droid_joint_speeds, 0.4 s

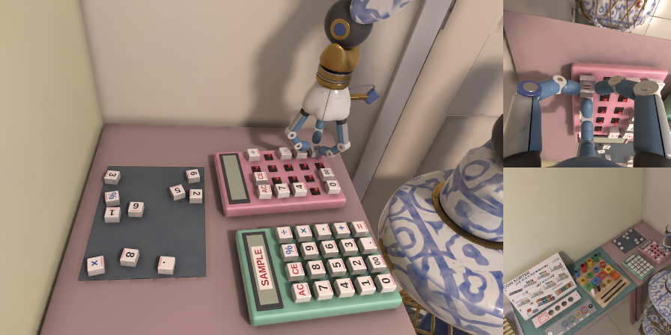R joints 16 11 -19 134 6 36 -107, 319 -174 47, -1 0 -100, 37 93 0, 22, tips 0 -19 133, 17 10 133, -16 10 133. Torso joints 517. Base. Camera 561 385 505, -16 -73 -67, -99 11 11

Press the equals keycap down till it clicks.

[0.01, -0.01, -0.01, 0.03, 0.00, -0.01, -0.01, 0.93, 0.000, 0.004, -0.002, -0.007, -0.005, 0.000, 0.005, -0.004, -0.001, 0.000, 0.000, 0.000, 0.000]
